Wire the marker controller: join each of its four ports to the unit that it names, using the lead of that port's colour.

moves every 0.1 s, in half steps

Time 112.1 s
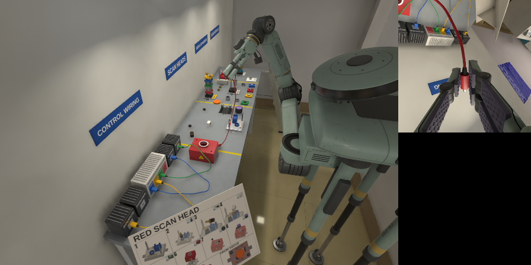C537 R522580452438559449527454415012e603623485

R449500420458510468500e416508513
R464498440467508475500e434512509
R476498458478504484500e447512507
R487500481489502491500e472510505
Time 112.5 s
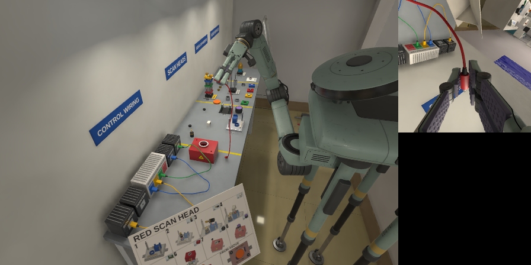C537 R513580438447556437511430429012e588625487

hold
hold
R500500500
hold
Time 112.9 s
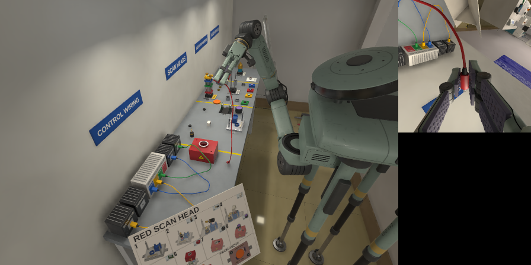C537 R513580438447556436510430430012e587625487

hold
hold
hold
hold
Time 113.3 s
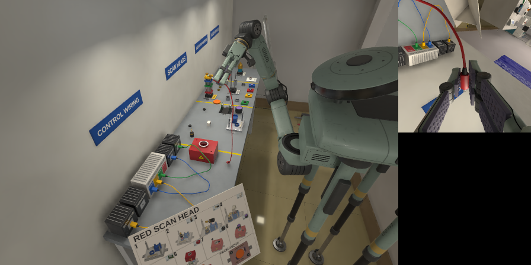C537 R513580438447556436510430429012e587625487

hold
hold
hold
R487514485
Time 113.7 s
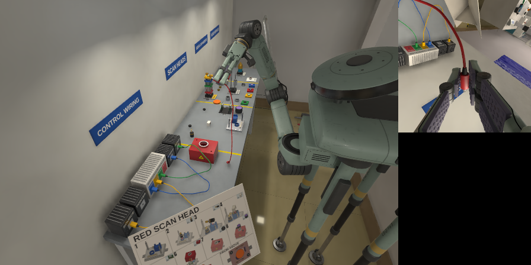C537 R512580438447556436510430430012e587625487

R471530469503502501500
R455548452503504501500
R444558438503506501500e487514504
R436566433504506501500e486510502
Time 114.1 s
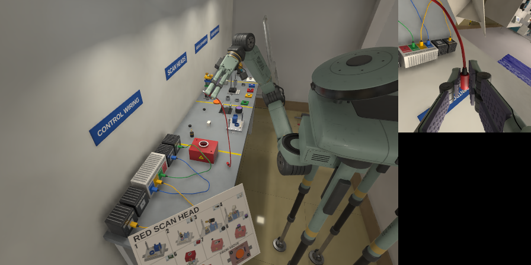C537 R504589428445557439509431428012e584628488

R429570431504506501500e479504501
R427572438504506501500
R425578445504506499500
R424580453504506499500
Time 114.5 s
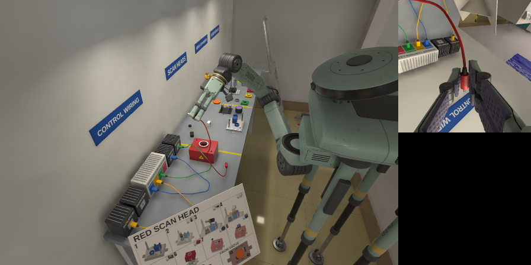C537 R486607413443560444505434425012e578629488

R421584458504506499500e465502495
R420586467503506497500e467500494
R420588474503506497500
R420590474504506494500
